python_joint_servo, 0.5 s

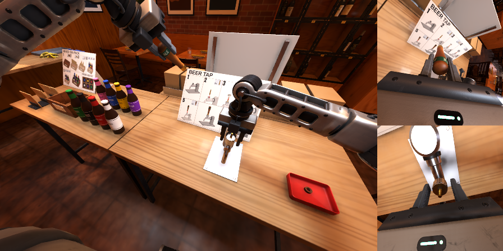R joints 80 20 -80 86 -100 95 78, 473 -53 134, 0 0 -100, -23 -97 0, 50. L joints 103 57 -72 105 -93 71 62, 532 193 405, 66 -36 -67, 0 -88 48, 30. Torso joints 435. Base. Camera 121 21 495, 72 19 -67, 25 -97 0
right.servo_j([1.389, 0.347, -1.404, 1.500, -1.752, 1.659, 1.365])
right.gripper.move(0.050)
left.servo_j([1.796, 0.989, -1.257, 1.825, -1.629, 1.237, 1.088])
left.gripper.move(0.030)
torso.move(0.435)
base.move(0.000, 0.000, 0.000)

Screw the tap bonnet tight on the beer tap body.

right.servo_j([1.399, 0.348, -1.398, 1.503, -1.743, 1.670, 1.369])
left.servo_j([1.812, 0.893, -1.283, 1.794, -1.604, 1.324, 1.072])
left.gripper.move(0.000)
